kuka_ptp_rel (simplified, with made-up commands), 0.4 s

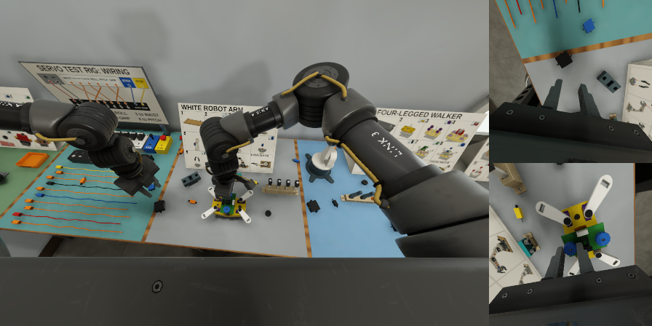R joints 91 -12 -109 100 -71 -2 122, 381 60 908, 0 0 -100, -98 19 0, 24. L joints 107 50 -127 133 -65 -7 -130, 377 326 945, 0 -1 -100, 88 -48 0, 32. Torso joints 787. Base. Head 0 55. Camera 122 0 1472, 57 0 -82, 0 -100 0

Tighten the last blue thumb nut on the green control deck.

R: PTP_REL {A1 -1.61, A2 0.30, A3 2.15, A4 -0.52, A5 -2.78, A6 -1.11, A7 34.20}
R: GRIP(0.0)
L: PTP_REL {A1 0.22, A2 -0.02, A3 -0.14, A4 0.07, A5 0.06, A6 0.09, A7 0.04}
